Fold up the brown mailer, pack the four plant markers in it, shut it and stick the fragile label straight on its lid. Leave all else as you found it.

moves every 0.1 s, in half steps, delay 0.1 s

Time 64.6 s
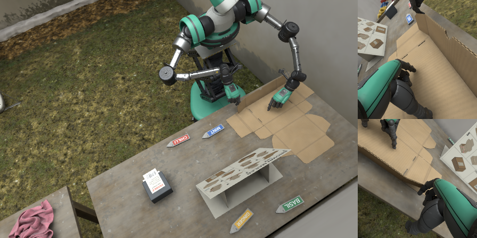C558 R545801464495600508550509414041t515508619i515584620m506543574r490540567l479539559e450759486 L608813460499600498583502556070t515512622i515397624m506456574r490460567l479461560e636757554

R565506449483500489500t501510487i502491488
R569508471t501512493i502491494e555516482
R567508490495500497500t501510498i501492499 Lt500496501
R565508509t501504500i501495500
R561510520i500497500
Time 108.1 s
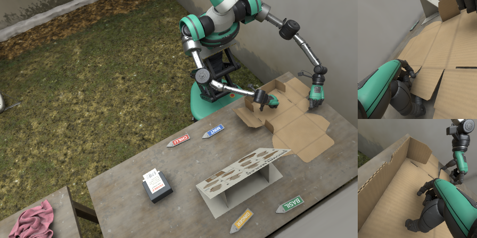C558 R595813456502600499589499545043t516507624i515587625m507543575r490540566l479539560e502764482 L655816453493597475525526593027t513482607i516425608m506457574r490459566l479461559e641762564

Ri500507500 L493470485506500499500t502500500
Ri500508500 L488456480508500498500t501499500e507464486
Rt501494500 L475448471510500498500t501499499
Ri499509500 L465454462512500497500
Rt501493500 L454466457514500497500
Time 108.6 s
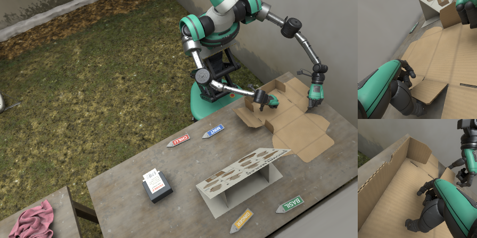C558 R595813456502600499589499545043t516507624i515587625m507543575r490540566l479539560e502764482 L650806449495598480525520595026t516482607i516425608m506457574r490459566l479461559e641754559

Ri499510500 L446482456516502497500
Rt501493500 L441496455516506497500
Rt501493500i500511499 L442514459514510497500
L447530462509514496500
Rt501493500i500511498 L457546470506514499500
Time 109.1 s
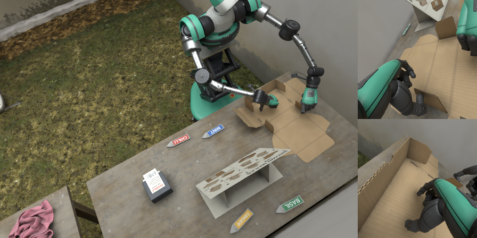C558 R595813456502600500589498545045t516506624i515587626m507543575r490540566l479539560e502764482 L635803440497600492531508595026t516482606i516425608m506457574r490459566l479461559e631751546

Ri500512498 L464552475502512500500t501499500
L473556479
Ri500513498 L480548484500502500500
Rt501493500 L492530490
hold
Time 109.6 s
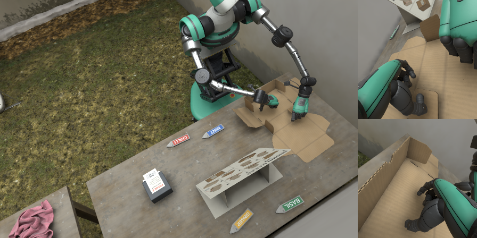C558 R595813456501600499590499545048t517505624i515592625m507543575r490540566l479539560e502764482 L627814436498600494537507592025t517481606i516425608m506457574r490459566l479461559e621755540

Rt501494500i500501500
Ri500498501 Lt499501500
Ri500496501 L503496497501504496500t500496500i501505500
Rt501495500i500495501 L513474505499514488500
Ri500493501 L525456513498524480500i501505500
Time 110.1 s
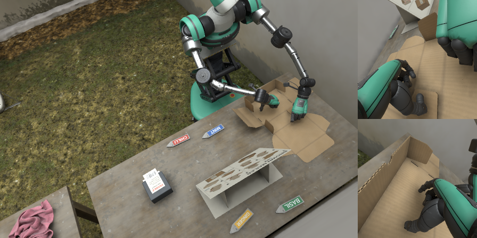C558 R596813456500600499589501545053t516503625i515597624m507543575r490540566l479539560e503763482 L627813436500600493539506592022t517479606i517427608m506457574r490459566l479461559e623754541

Rt501496499i500492501 L535456521499528476500i500505500e540472524
Ri500491501 L540466524501528475500i500505500
Rt500498499i500490501 L545480527501528475500t500498500i500505500
Ri500488501 L547492527499528476500t501497500i501505500
Rt501500500i501487501 L544500523499528476500t501496500i501505500
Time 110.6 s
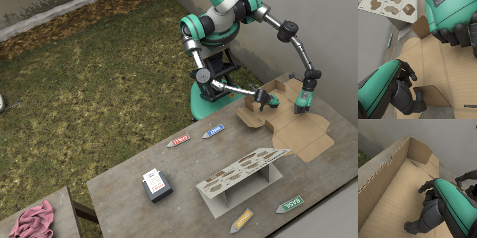C558 R596813457501600499589500545054t516501624i514596624m507543575r490540566l479539560e503764482 L637803443519597489561497580015t517476606i517435608m506457574r490459566l479461559e632749547

Ri501486502 L535506519501528475500t501496500i501505500
Rt501502501i501484502 L525512511501528475500t500496500i500505500
Ri501483502 L515516505500524480500t500496500i500505500
Rt501503501i502482501 L510520500499514488500t500496500i501505500
Rt501504501i502481501 L507518494t500496500i501505500
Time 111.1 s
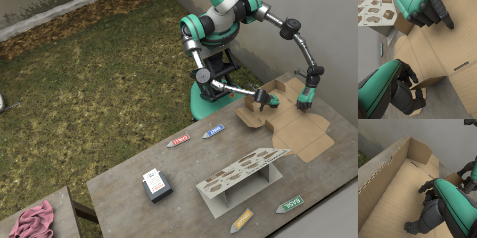C558 R596813457501600499589500545054t516501624i514596625m507543575r490540566l479539560e503764482 L645804447535592481575485564005t518469606i518442608m506457574r490459566l479461559e635749550

Rt501505501i502480501 Lt500496500i501505500
Ri502479501 L503504493t500496500i500504499
Rt500507501i501478501 Lt500496500
Ri502477500 L503504495t500499499i500502499
Rt500508501i502477500 Lt501492495i502510494m500500498r500500498l500500499
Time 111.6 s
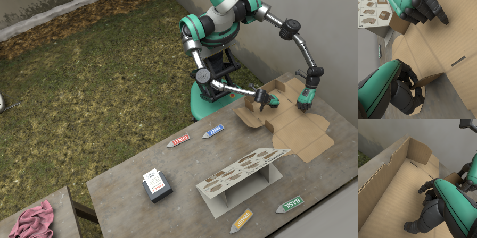C558 R596813457501600499589500545053t516501624i514594625m507543575r490540566l479539560e503764482 L646806446536591480575484564000t518465607i519447608m506457574r490459566l479461559e635750549

Ri502477500 Lt502485490i504516489m500500497r500500497l500500497
Rt500509501i502478500 Lt502481487i504518485m500500497l501500497
Rt500509500i502478500 Li504518486m500500497r500500497
Rt500509500 Lt502480488i504519486m500500497r500500497l501499498
Rt500510500 Lm500500497l500500498
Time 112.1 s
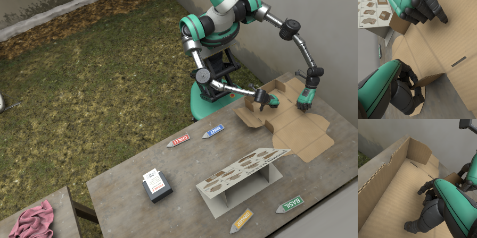C558 R596813456501600499590499545050t516502624i515590625m507543575r490540566l479539560e502764482 L645806446536591480576485564000t518464606i519448608m506457570r490459562l479461556e634750549

Ri502478500 L500498502m500500497r500500497l500500498
L496492511i504519485m500500497l500500498
Rt500511501 L492488518t502480487m500500497r500499497l500499498
Ri502478500 L489486523
Rt500512501 L484486528m500500497r499499498l500499498e530486535
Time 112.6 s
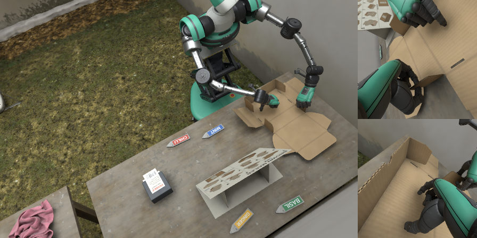C558 R596813456502600500589499545050t516502624i515590625m507543575r490540566l479539560e502764482 L644803449536591479576485564000t518464607i519448608m506456566r490459558l479460553e639749554

L479486535
L476488540
Rt500511500i501481499 L474492542m500499499r500499499l500499499
L474502542
Rt501511500i501482499 L474512542
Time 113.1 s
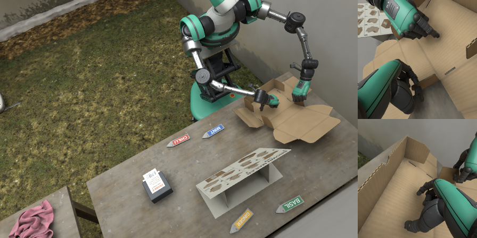C558 R596813457502600500589498545047t516504624i516587626m507543575r490540566l479539560e502764482 L638800458536591479576485564000t518463607i519448608m506455563r490458556l478459551e646747564

Ri500482499 L476522542
L480530539
Ri500483499 L483536534
L488540529
Rt502510500 L496534517t502481486i504518488r500499500
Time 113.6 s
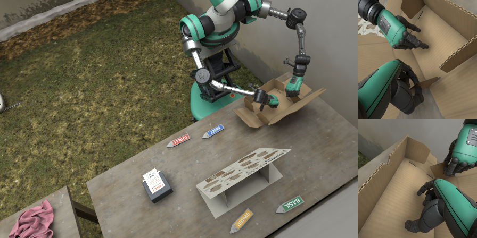C558 R596813457502600500589499545046t516504624i515588626m507543575r490540566l479539560e502764482 L632802467536591479576485564000t518463607i520449607m506455563r490458556l478458551e649748572

Rt503510501
Ri500484500
hold
R491538494 L506518499
R491506494499500506500t504510500 L501526506
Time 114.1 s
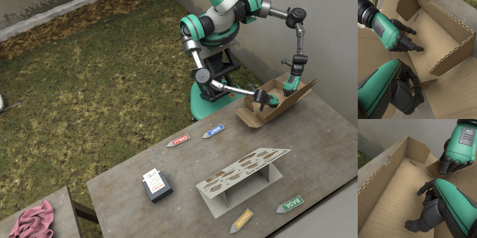C558 R595813457501600499589499545046t515505625i515588625m507543575r490540566l479539560e502764482 L631804469536591479576485564000t518464607i520449606m506455563r490457556l478458551e649749573

R491466494i501485500 L498534511
R493424495501498504500t501502500 L500532510t502479485i504516490
R495398505t497493500i500508500
R480412533t496491500i499514500e468472482 L501514506495500495500e502496510
R462438559500498502500i499514500e439488484 L501514506487500488500
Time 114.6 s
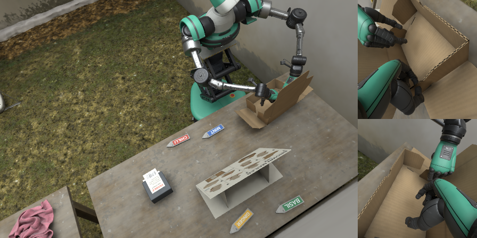C558 R593796458499600499589501546040t516508625i515582626m507543575r490540566l479539560e498758478 L631807470537590478575485564000t519464606i520450606m506455563r490457556l478458551e650749575

R442466582e418506491 L501514506483500485500
R433486596e412516498 L501514504481500486500
R433504598e415518506 L501514504481500486500
R440518591 L501514504481500486500
R462538559 L501514504481500486500
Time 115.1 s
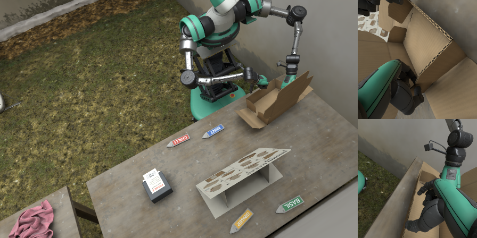C558 R578793481499600498588502547047t515504625i514589626m507543575r490540566l479539560e478761478 L631806470547580463574488566000t518464606i519450606m506455563r490457556l478458551e651749581

R483556526 L501512504481500486500
R497546505 L501512504488498490500
R500522500
L502512502500500500500
hold
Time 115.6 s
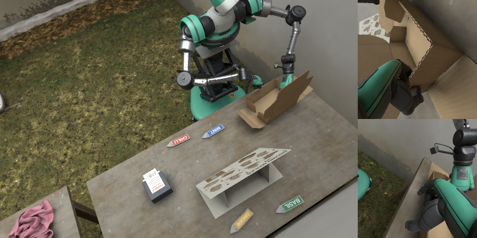C558 R575800485499600499588502547047t515504625i514589626m507543575r490540566l479539560e474764480 L631806470552573455573490568000t517464606i519450607m506455563r490457556l478458551e652751584

hold
R502502500
hold
hold
R500500502
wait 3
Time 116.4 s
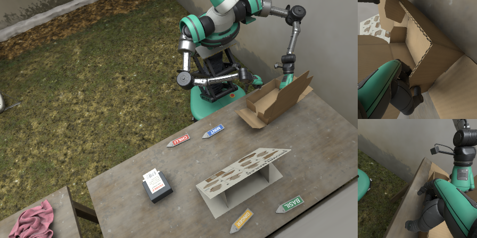C558 R575800485499600499588502547047t515504625i514589626m507543575r490540566l479539560e474765480 L631806470552573455573490567000t517464606i519450607m506455563r490457556l478458551e652751584

R508500490 L502514502495498495500i503516490
R515500483 L504516501488498490500
R520500477500498500500 L504516501480500484500
R520502477 L502516502475500481500
R520502477 L502514502483500485500
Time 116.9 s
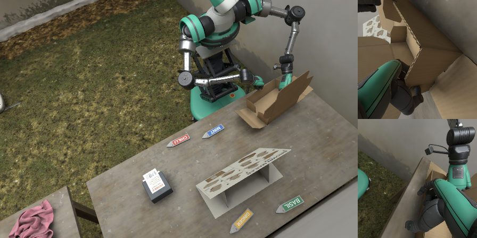C558 R578800482499600499588501548047t515504625i514589626m507543575r490540566l479539560e478764480 L631806470557564448572492568000t517464606i520450607m506455563r490457556l478458551e651756587

R518500478
R518500478500498500500
R518500478
R519502475
R518502478500500500500i500501500
